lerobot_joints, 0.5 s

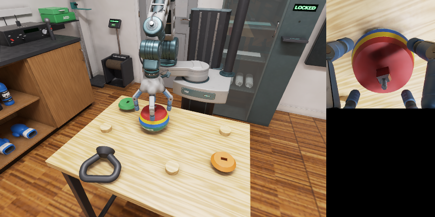R joints 68 -77 5 133 0 42 -14, 396 -111 101, 0 0 -100, 92 39 0, 125, tips 0 -72 157, 72 0 158, 0 72 158, -72 0 158. Torso joints 582. Base. Camera 982 180 558, -76 -31 -58, -38 92 0
{"j1.pos": 68.0, "j2.pos": -77.1, "j3.pos": 4.8, "j4.pos": 133.4, "j5.pos": 0.1, "j6.pos": 41.6, "j7.pos": -13.9, "grip.pos": 78, "thumb_x.pos": 0.0, "thumb_y.pos": -72.2, "thumb_z.pos": 157.2, "index_x.pos": 71.6, "index_y.pos": 0.0, "index_z.pos": 157.7, "middle_x.pos": 0.0, "middle_y.pos": 72.1, "middle_z.pos": 157.6, "ring_x.pos": -72.1, "ring_y.pos": 0.0, "ring_z.pos": 157.7, "t1.pos": 582.1, "forward.pos": 0.0, "left.pos": 0.0, "turn_left.pos": 0.0}

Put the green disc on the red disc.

{"j1.pos": 79.1, "j2.pos": -69.5, "j3.pos": 0.4, "j4.pos": 134.2, "j5.pos": 0.1, "j6.pos": 45.2, "j7.pos": -32.5, "grip.pos": 71, "thumb_x.pos": 0.0, "thumb_y.pos": -67.5, "thumb_z.pos": 157.1, "index_x.pos": 67.6, "index_y.pos": 0.0, "index_z.pos": 157.2, "middle_x.pos": 0.0, "middle_y.pos": 67.5, "middle_z.pos": 157.1, "ring_x.pos": -68.0, "ring_y.pos": 0.0, "ring_z.pos": 157.2, "t1.pos": 582.1, "forward.pos": 0.2, "left.pos": 0.0, "turn_left.pos": 0.0}
